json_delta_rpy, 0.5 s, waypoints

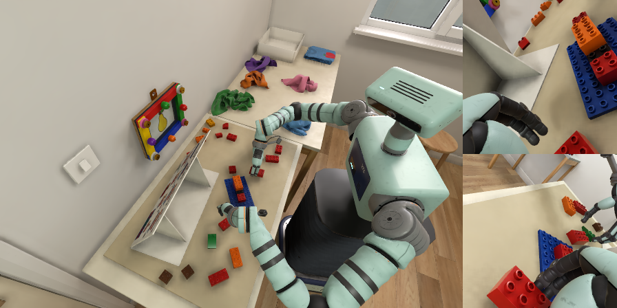R 462 -90 51, 0 -1 -100, 17 99 -1, 26, tips 13 21 104, 17 59 105, 3 60 105. L 552 159 60, 0 0 -100, -73 68 0, 41, tips 13 -12 104, 17 -67 105, 3 -66 105. Base. Camera 539 528 868, 4 -65 -76, -99 -14 6

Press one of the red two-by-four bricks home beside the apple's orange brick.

{"right": {"position": {"x": 18.3, "y": 45.9, "z": 26.5}, "rotation": {"roll": 0.1, "pitch": -0.1, "yaw": -20.4}, "grip": 0.14, "thumb": {"thumb_x": 2.0, "thumb_y": 20.8, "thumb_z": -6.0}, "index": {"index_x": -0.7, "index_y": -14.6, "index_z": -3.6}, "middle": {"middle_x": 0.6, "middle_y": -8.6, "middle_z": -2.7}}, "left": {"position": {"x": 0.2, "y": 0.2, "z": -0.2}, "thumb": {"thumb_x": 0.0, "thumb_y": -0.1, "thumb_z": 0.0}, "index": {"index_x": 0.0, "index_y": -0.7, "index_z": -0.1}, "middle": {"middle_x": 0.0, "middle_y": -0.1, "middle_z": 0.0}}}
